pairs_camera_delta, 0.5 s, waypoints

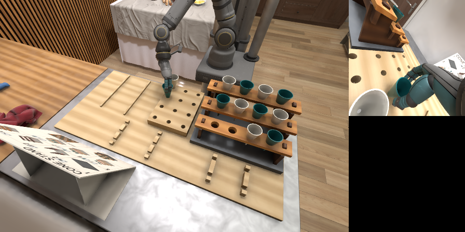R -30 -136 795, -1 64 77, 10 77 -64, 50, tips 13 7 105, 18 70 106, 3 70 106. Base. Camera 636, 1 -64 -77

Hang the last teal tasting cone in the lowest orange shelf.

position x=+1 y=-23 z=-31 grip=-10 thumb thumb_x=-1 thumb_y=+1 thumb_z=+0 index index_x=+0 index_y=-8 index_z=+0 middle middle_x=+0 middle_y=-8 middle_z=+0 | base forward=+0 left=+0 turn_left=+0.0
